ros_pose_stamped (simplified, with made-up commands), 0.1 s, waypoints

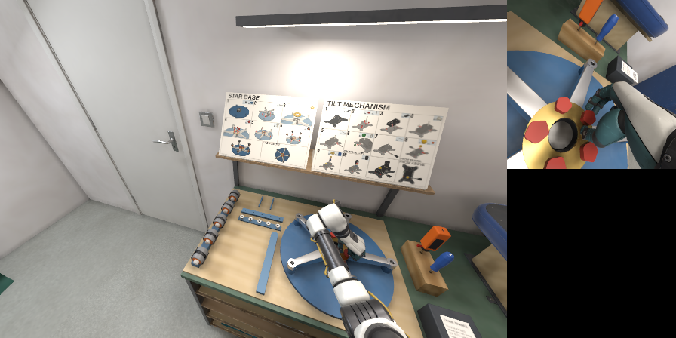R 382 -486 114, 0 0 -100, -57 -82 0, 28, tips 15 25 124, 23 69 125, 6 68 125, -10 40 66, -21 40 59. Base. Head -13 35. Camera 78 -24 817, 80 -18 -58, -22 -98 0
pose: {position: {x: 0.3817, y: -0.4859, z: 0.1143}, orientation: {x: 0.954, y: -0.299, z: 0.000, w: 0.001}}
gripper: {position: 0.0282}
thumb: {thumb_x: 0.0149, thumb_y: 0.0253, thumb_z: 0.1242}
index: {index_x: 0.0234, index_y: 0.0687, index_z: 0.1252}
middle: {middle_x: 0.0063, middle_y: 0.0684, middle_z: 0.1250}
ring: {ring_x: -0.0099, ring_y: 0.0399, ring_z: 0.0655}
little: {little_x: -0.0212, little_y: 0.0397, little_z: 0.0592}
base: {forward: 0.0000, left: 0.0000, turn_left: 0.000}
head: {pan: -0.222, tilt: 0.614}

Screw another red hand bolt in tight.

pose: {position: {x: 0.3817, y: -0.4858, z: 0.1142}, orientation: {x: 0.999, y: -0.044, z: 0.003, w: -0.001}}
gripper: {position: 0.0284}
thumb: {thumb_x: 0.0150, thumb_y: 0.0253, thumb_z: 0.1242}
index: {index_x: 0.0233, index_y: 0.0686, index_z: 0.1253}
middle: {middle_x: 0.0063, middle_y: 0.0682, middle_z: 0.1249}
ring: {ring_x: -0.0099, ring_y: 0.0406, ring_z: 0.0664}
little: {little_x: -0.0213, little_y: 0.0386, little_z: 0.0600}
base: {forward: -0.0002, left: -0.0004, turn_left: 0.001}
